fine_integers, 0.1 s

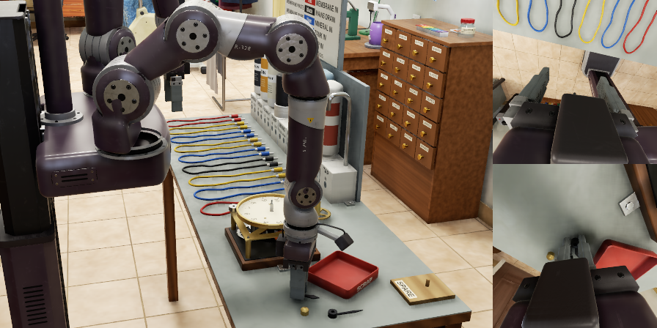R 362 -284 15, 0 0 -100, 54 84 0, 16. L 237 356 235, 0 -1 -100, -1 -100 1, 94. Base. Camera -47 -1241 711, 27 88 -38, 96 -29 1
36203,-28368,1480,8761,30126,4,1611,23697,35570,23505,31358,-141,-56,9400,0,0,0

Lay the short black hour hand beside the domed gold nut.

36109,-28336,1121,8789,30151,8,11,23741,35539,23509,31359,-137,-67,9400,3,18,1
